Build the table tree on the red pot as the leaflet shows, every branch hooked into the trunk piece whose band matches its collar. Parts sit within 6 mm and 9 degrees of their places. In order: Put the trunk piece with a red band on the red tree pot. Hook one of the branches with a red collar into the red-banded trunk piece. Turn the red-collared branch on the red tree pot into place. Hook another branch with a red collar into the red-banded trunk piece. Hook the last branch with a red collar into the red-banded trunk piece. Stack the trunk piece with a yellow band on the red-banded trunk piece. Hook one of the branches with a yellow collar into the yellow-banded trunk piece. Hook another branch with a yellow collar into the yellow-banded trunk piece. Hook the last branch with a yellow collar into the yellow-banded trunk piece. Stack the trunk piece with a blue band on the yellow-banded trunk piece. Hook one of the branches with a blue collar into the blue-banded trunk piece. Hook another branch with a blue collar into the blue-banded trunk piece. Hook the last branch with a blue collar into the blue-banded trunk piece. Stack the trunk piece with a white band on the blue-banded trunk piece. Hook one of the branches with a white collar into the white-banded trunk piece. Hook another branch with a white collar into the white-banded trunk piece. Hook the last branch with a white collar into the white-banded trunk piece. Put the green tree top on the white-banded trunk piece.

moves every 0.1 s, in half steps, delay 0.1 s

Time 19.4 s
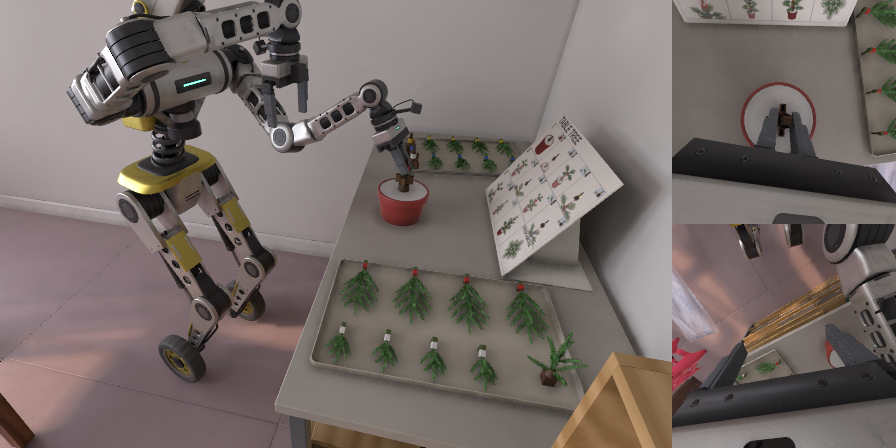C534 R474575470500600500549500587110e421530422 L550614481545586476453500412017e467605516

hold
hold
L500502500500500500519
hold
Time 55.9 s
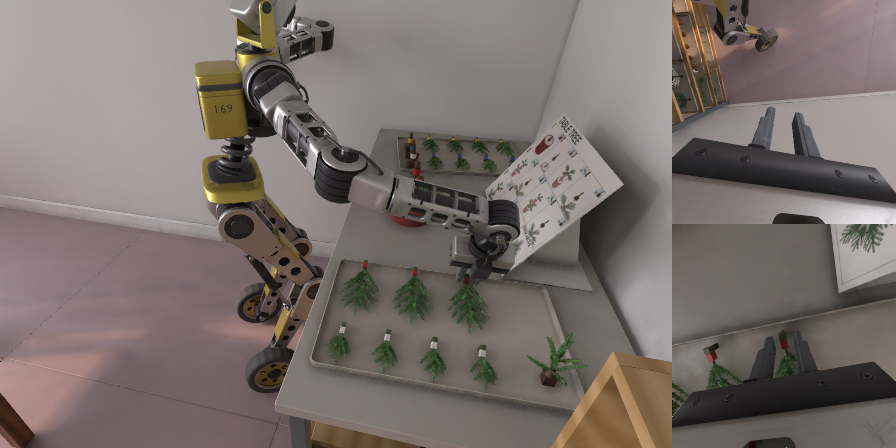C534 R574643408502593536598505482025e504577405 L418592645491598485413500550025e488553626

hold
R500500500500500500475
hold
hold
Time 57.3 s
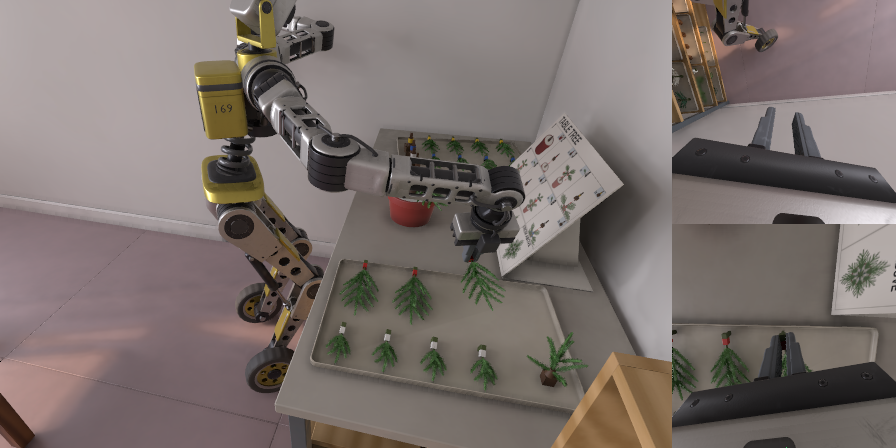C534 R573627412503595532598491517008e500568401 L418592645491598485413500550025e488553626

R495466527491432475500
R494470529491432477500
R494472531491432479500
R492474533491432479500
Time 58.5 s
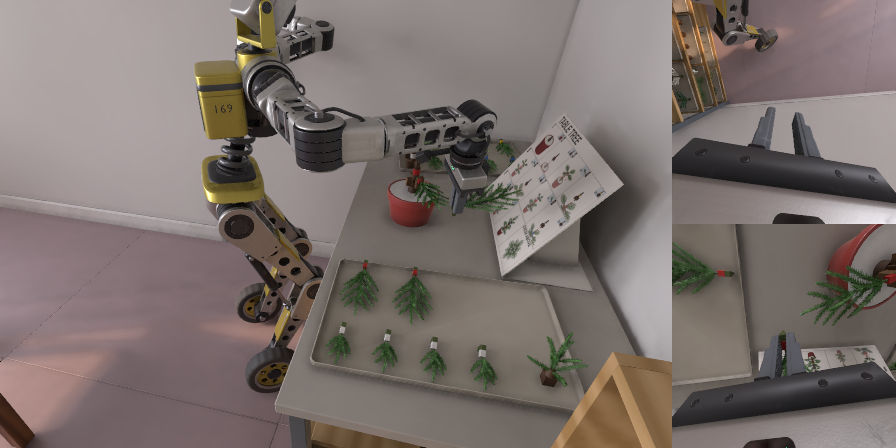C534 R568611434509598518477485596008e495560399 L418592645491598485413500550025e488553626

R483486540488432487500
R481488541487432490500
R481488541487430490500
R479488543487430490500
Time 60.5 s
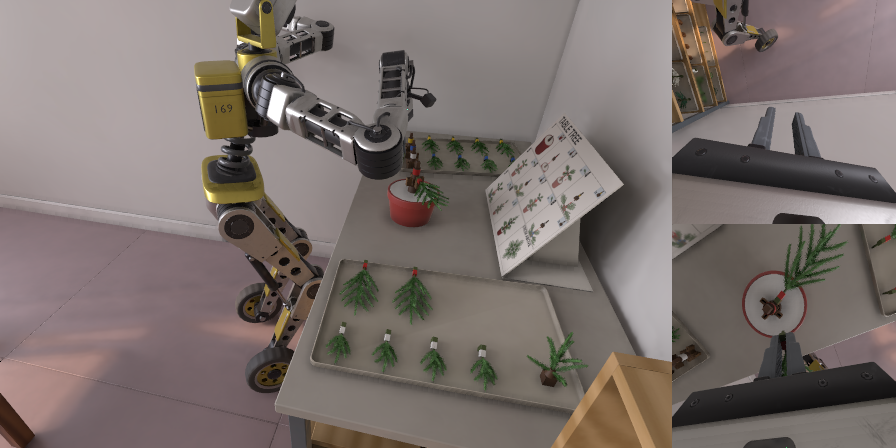C534 R543604483516598494463500407008e523571418 L418592645491598485413500550025e488553626

R501532504500498500500e495500495
R502518500
R500508500
hold
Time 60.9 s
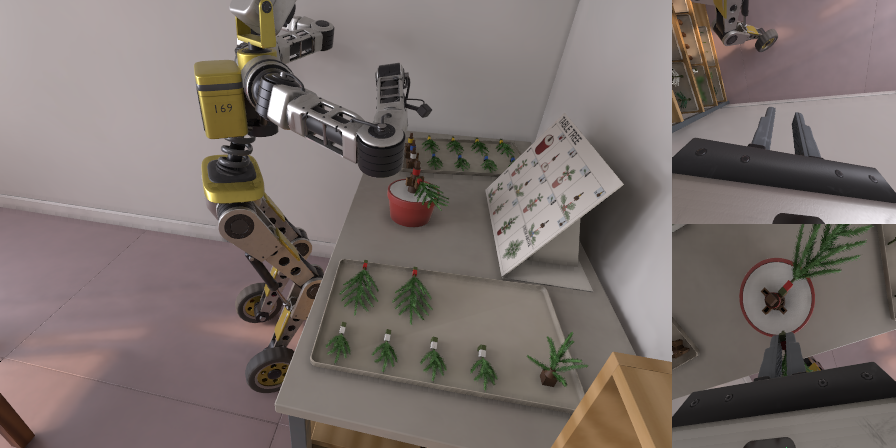C534 R542610484516598494465500406008e523571418 L418592645491598485413500550025e488553626

hold
hold
hold
R504492498500492500500
R509488493500482502500
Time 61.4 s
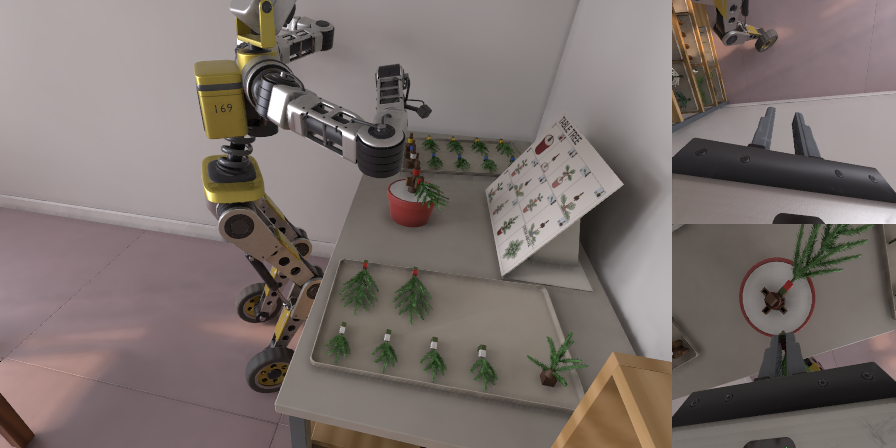C534 R543609484517598494467500406008e522571417 L418592645491598485413500550025e488553626

R515492488500464502500
R520500485500446500500
R520504485500442500500
R519504488500448500500
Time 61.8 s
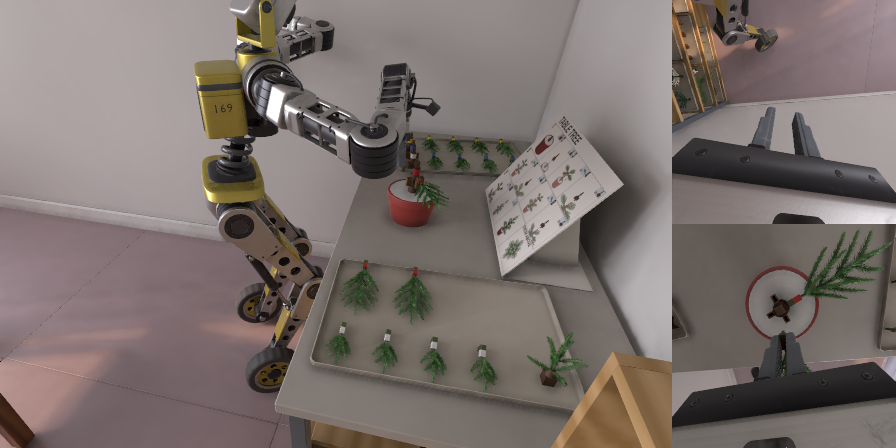C534 R546609481517599500500500400008e518570413 L418592645491598485413500550025e488553626

R515504488500464498500
R511504491500478498500
hold
hold
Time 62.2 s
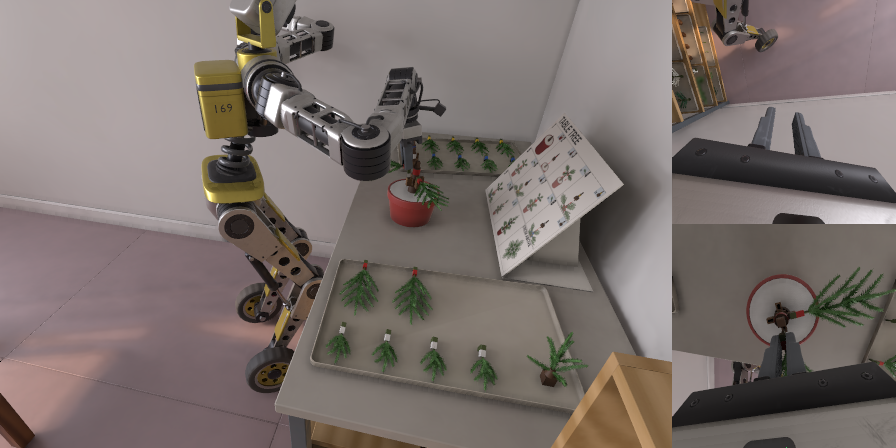C534 R549609479517598503519500402008e515569411 L418592645491598485413500550025e488553626

R500500500500500500500
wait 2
R502502500
R502506500
R502508500500498500500
R502506500
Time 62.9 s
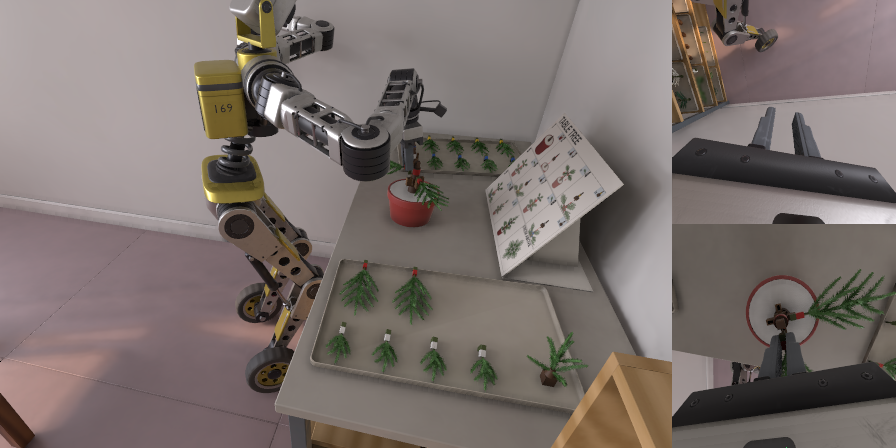C534 R549610479517598503520500402008e515569411 L418592645491598485413500550025e488553626

R502508500502500500500
R502510500
R500512500
R500510500
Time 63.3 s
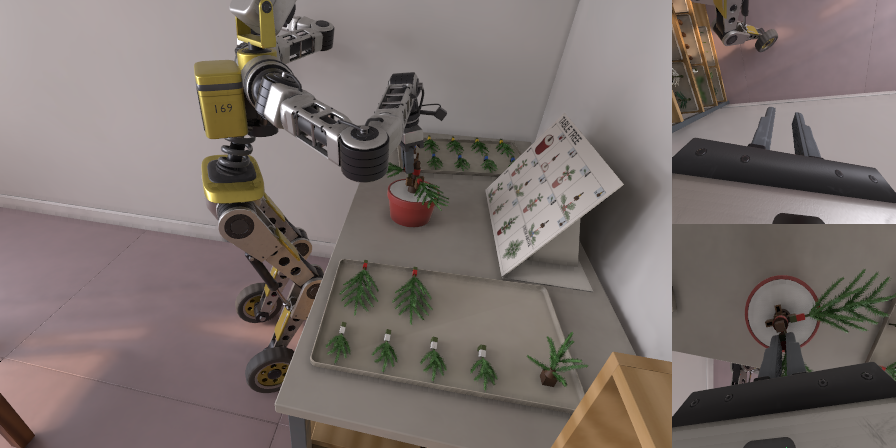C534 R549612479517598504520501402008e514570410 L418592645491598485413500550025e488553626

R500510500
R498512500
R498512500
R500510500
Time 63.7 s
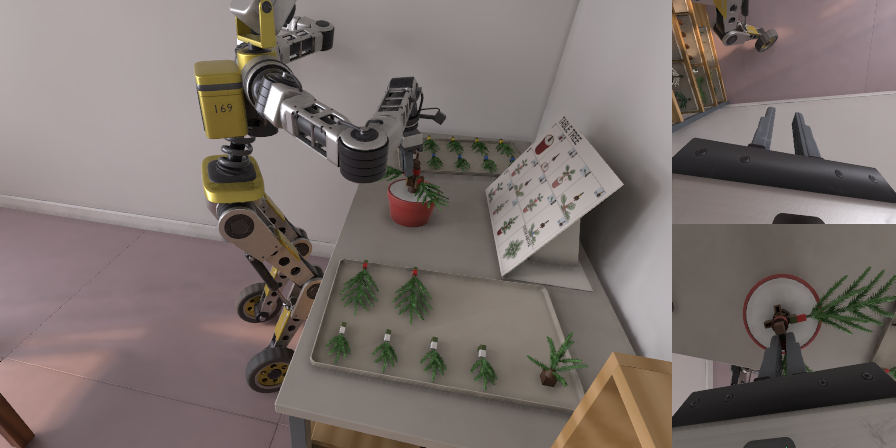C534 R549615479517598504520501402008e514570410 L418592645491598485413500550025e488553626

R500510500
R500510500
R498506500
hold
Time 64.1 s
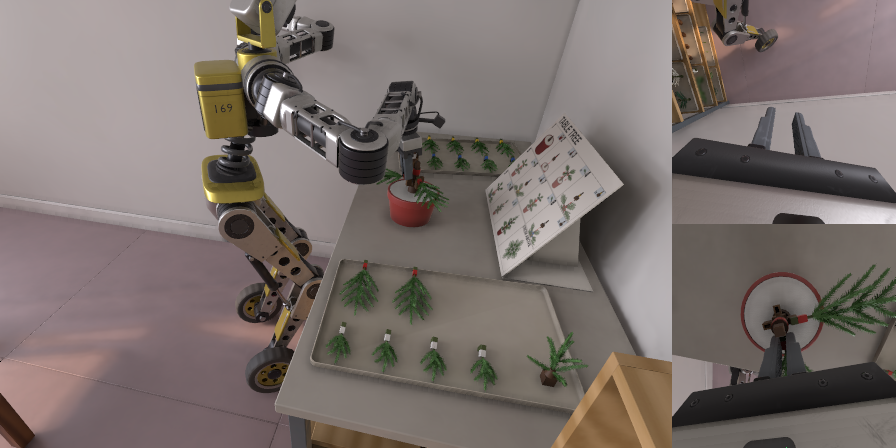C534 R549617479517598504520501402008e514571410 L418592645491598485413500550025e488553626

hold
hold
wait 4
R498500498500500500517
hold
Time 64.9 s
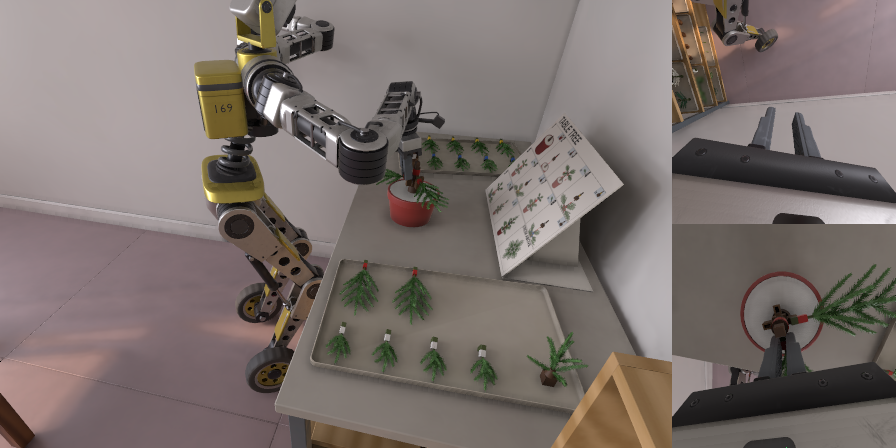C534 R549617479517598504520501402019e514571410 L418592645491598485413500550025e488553626

R500500500
hold
hold
hold
R496480499
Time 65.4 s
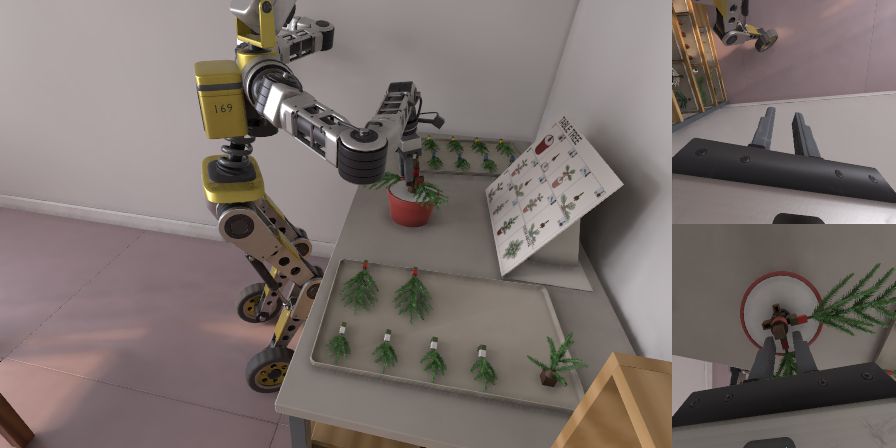C534 R549617479517598504520501402025e514571410 L418592645491598485413500550025e488553626

R493460495500504502500
R490452481504524503500
R488454467508544503500
R489466459511560505500
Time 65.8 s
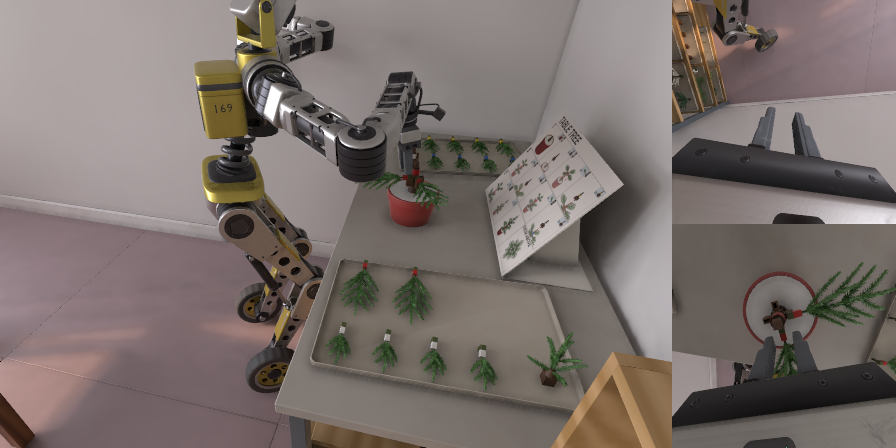C534 R547609476516599504508503400025e511567407 L418592645491598485413500550025e488553626

R493480459511570507500
R497490460511574509500
R499494460511574507500
R499496460511574507500
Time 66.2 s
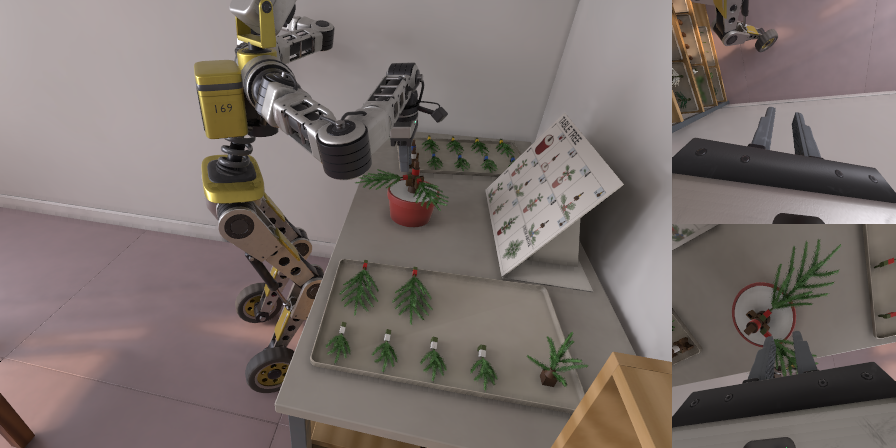C534 R546605469515599505464510407025e505565403 L418592645491598485413500550025e488553626

R499498460511574507500
R501498462511574507500
R501500460509574507500
R499502460509574509500e470492488
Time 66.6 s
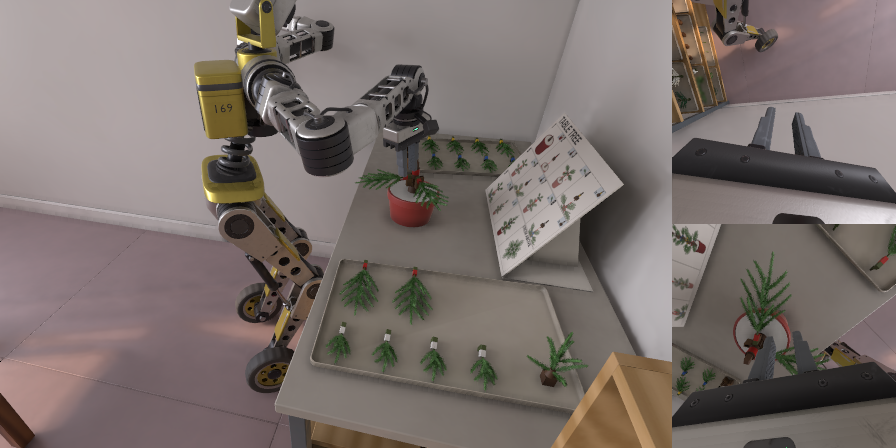C534 R546604459513599505416513447025e494561399 L418592645491598485413500550025e488553626

R499502460509574509500e470494490
R499500462509574507500e468494490
R497502462507574507500
R495504462507572507500
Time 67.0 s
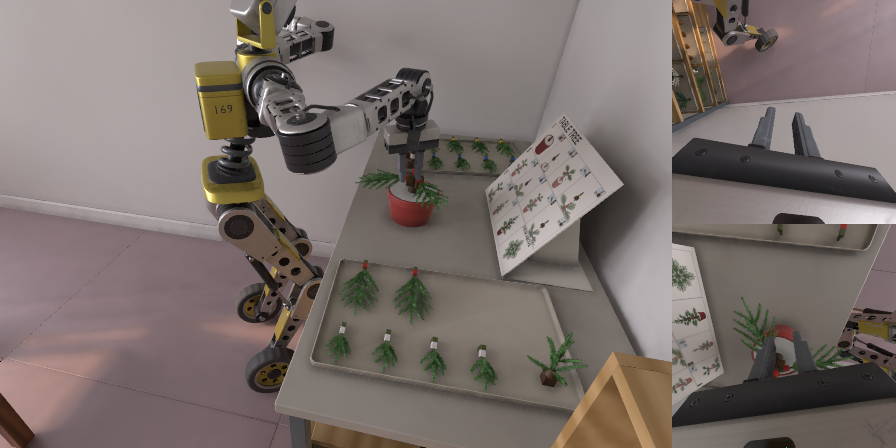C534 R545604450510599506400510501025e488559397 L418592645491598485413500550025e488553626

R493504463507572507500
R492504465507574507500
R492504465507574507500
R490504467505574509500
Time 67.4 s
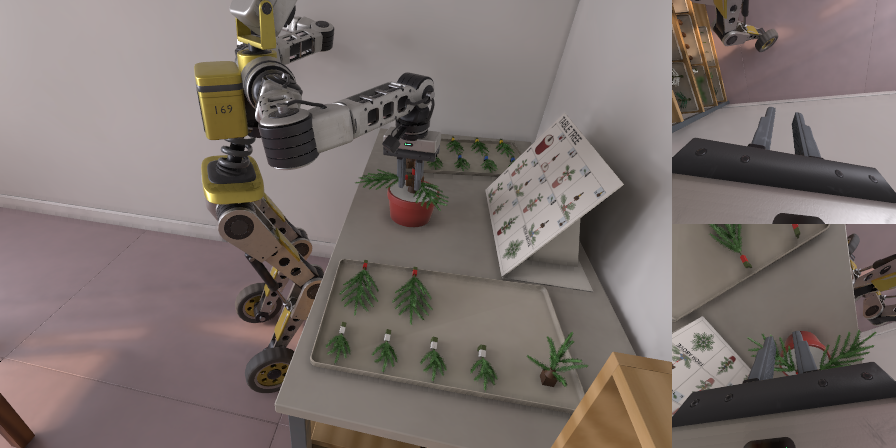C534 R543605442508599506416503553025e481556396 L418592645491598485413500550025e488553626

R486506468505574509500e471494496
R484506468505574507500e467494496
R482506470505574507500
R480508470505576509500
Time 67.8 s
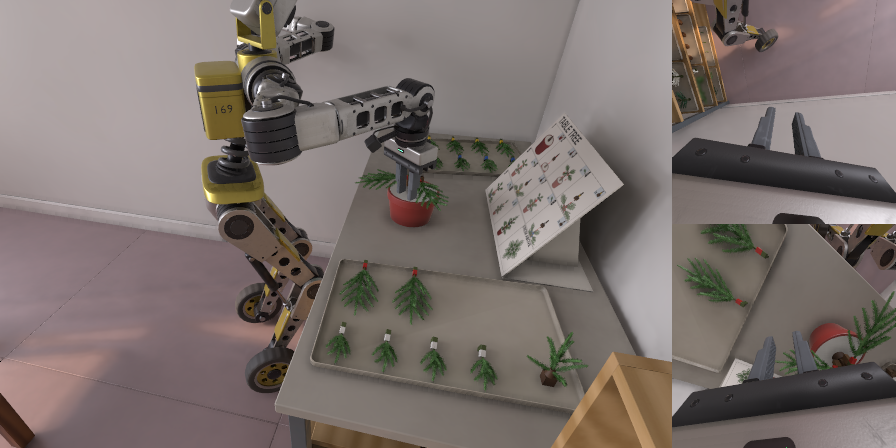C534 R540606435506600507457496590025e474554395 L418592645491598485413500550025e488553626

R478510472503576510500
R474510473503574508500
R475510475503574508500
R475510475503574510500e466492500
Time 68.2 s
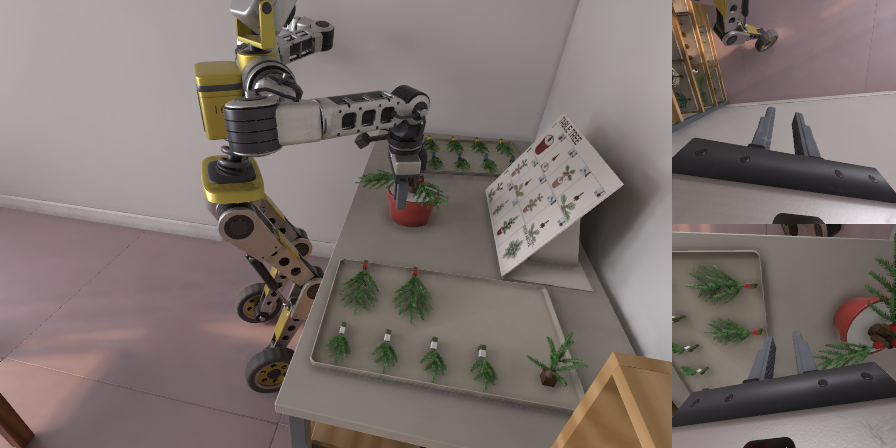C534 R535609429503600507512492599025e467551396 L418592645491598485413500550025e488553626

R473512477503574510500
R473514477501574508500
R471516477501574510500
R473516479501574510500
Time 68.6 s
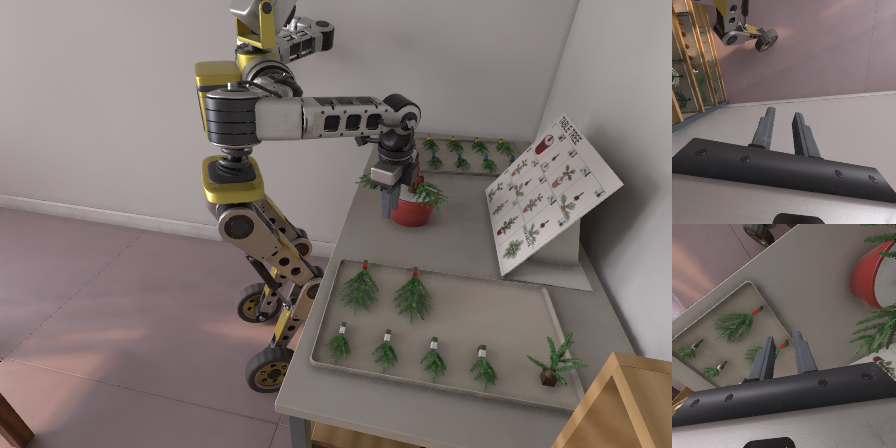C534 R529611424501600508563493577025e460548397 L418592645491598485413500550025e488553626

R473518479499574510500e474488505
R473522481499574508500e474492505
R473524481499574508500
R476530483499574508500
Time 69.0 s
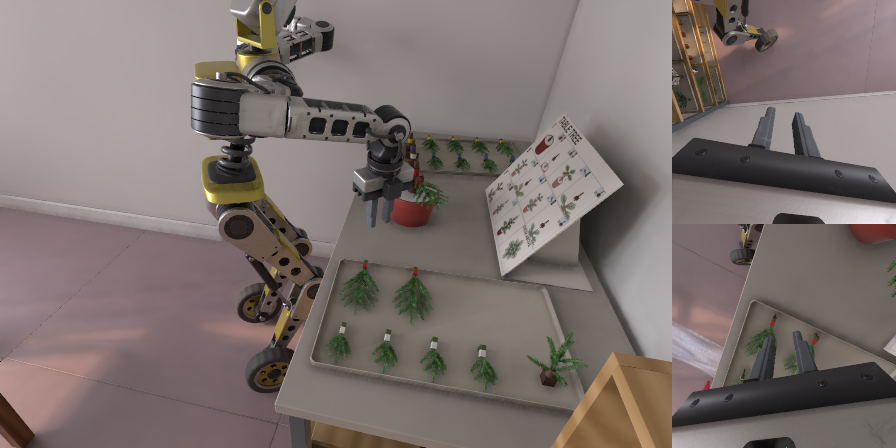C534 R523616420499600508595499532025e455545398 L418592645491598485413500550025e488553626

R478538485499570508500
R480552486499556508500
R487560490501540506500
R493554495500520502500
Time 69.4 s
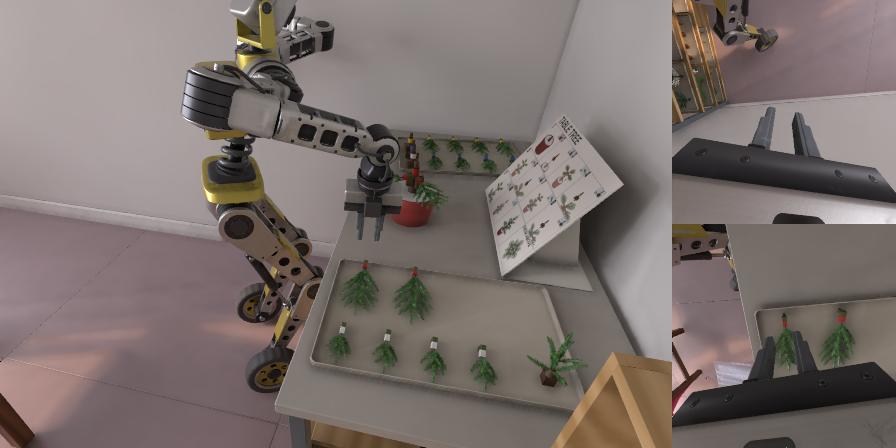C534 R518625417496600509599505486025e456543399 L418592645491598485413500550025e488553626

R498538500
R498520502
R500506500500500500500
hold
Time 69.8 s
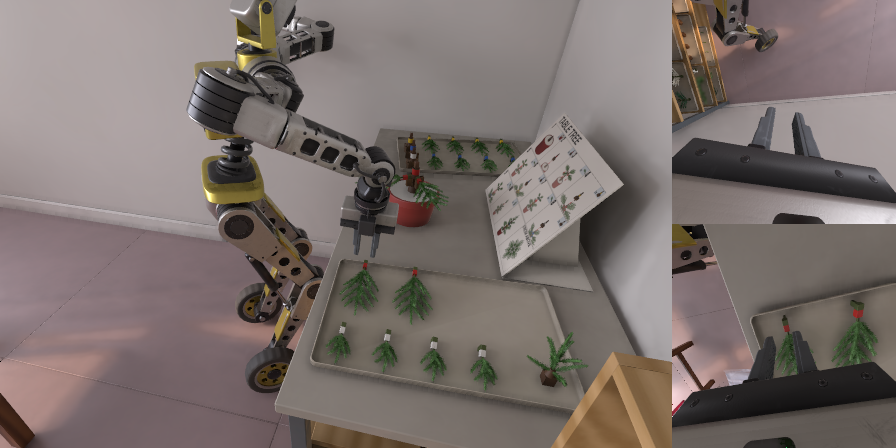C534 R518632417496600509598505481025e458544398 L418592645491598485413500550025e488553626

hold
R502514504
R505530505e522514495
R505540505498498502500e525518493
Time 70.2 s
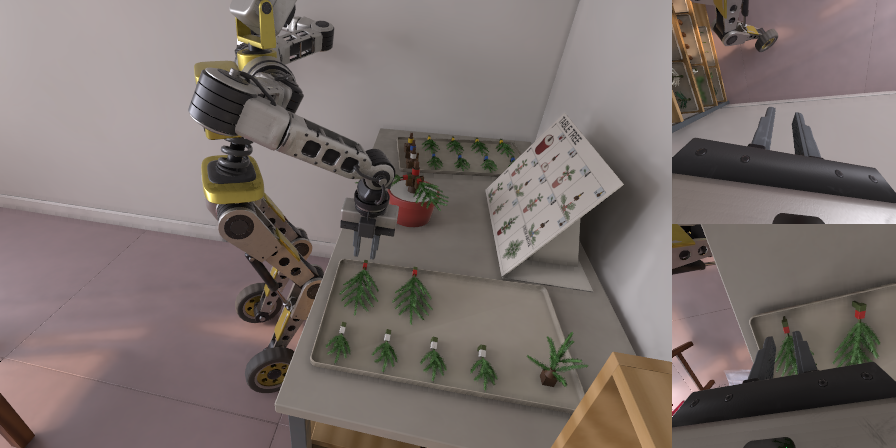C534 R518635418496600509598506481025e460545397 L418592645491598485413500550025e488553626

R502540504
R501532504
R500522502
hold
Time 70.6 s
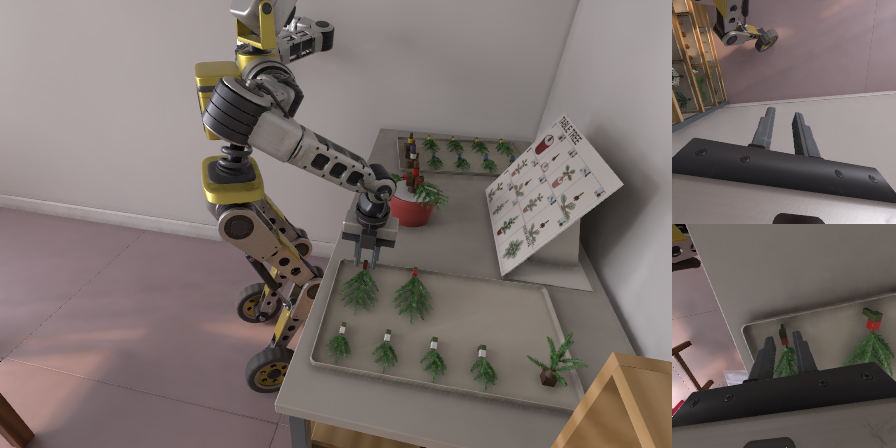C534 R519642418495600508598506481025e464547396 L418592645491598485413500550025e488553626

R500502500
hold
R500500500500500500475
hold
hold
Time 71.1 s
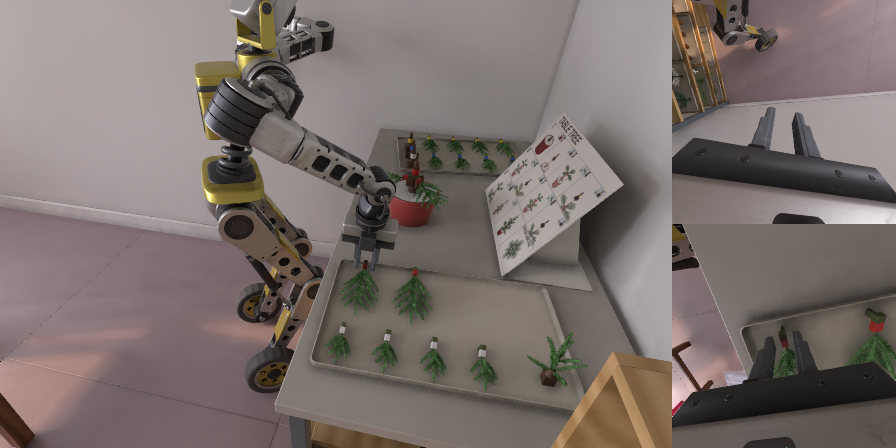C534 R519643418495600508598506481008e464547396 L418592645491598485413500550025e488553626

hold
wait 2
R500480500
R502456502500496500500
R507426505500484498500
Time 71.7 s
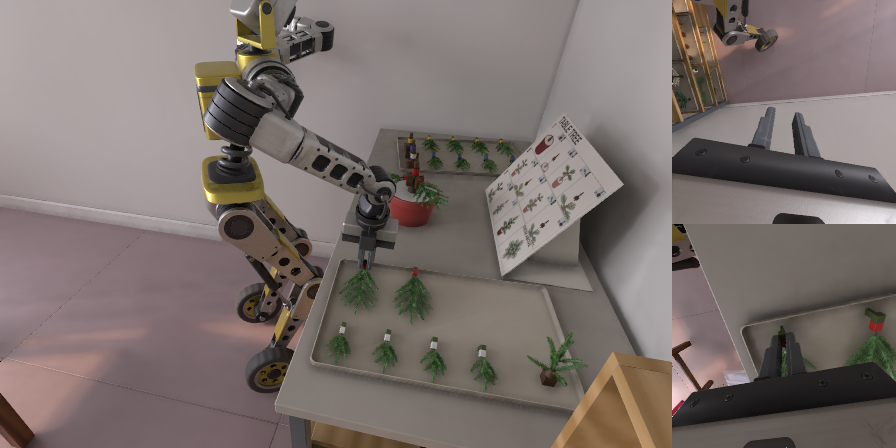C534 R519640418495600508598506482008e462546397 L418592645491598485413500550025e488553626

R516406512499470496500
R529396523501452492500e484500502
R543396535501436492500e509514495
R557406549499428490500e545526490
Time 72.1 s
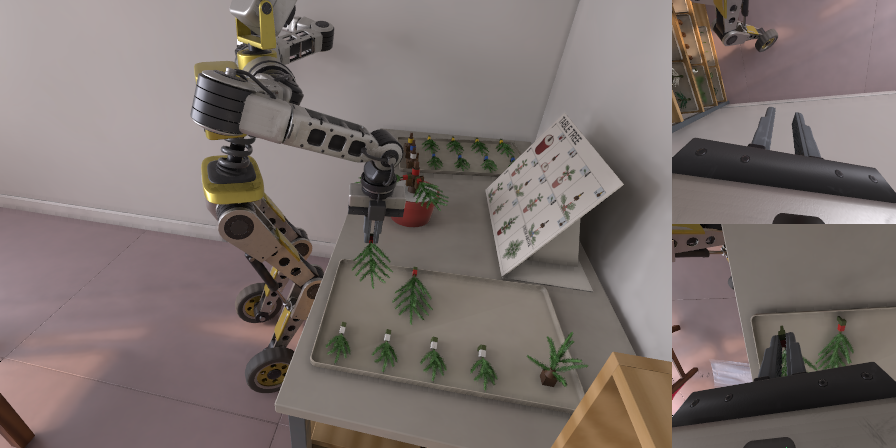C534 R524620422498600507600502509008e459546397 L418592645491598485413500550025e488553626

R564418562499428490500e571532489
R570432576499428490500e596540492
R569446584497426490500
R566460592497426490500
